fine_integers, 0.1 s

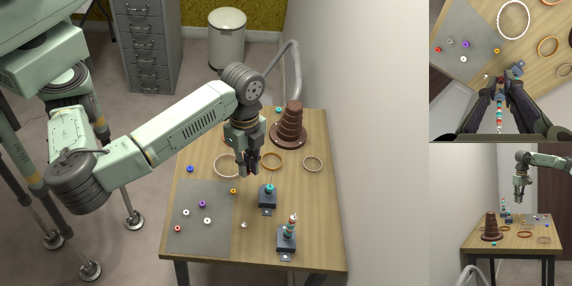R 692 109 137, 16 -5 -99, 32 95 0, 14. Base. Camera 911 -391 875, -34 54 -77, 84 54 1
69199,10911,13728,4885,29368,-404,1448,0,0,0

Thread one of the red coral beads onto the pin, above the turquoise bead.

70757,11654,14928,2435,29657,-199,1068,3,4,0
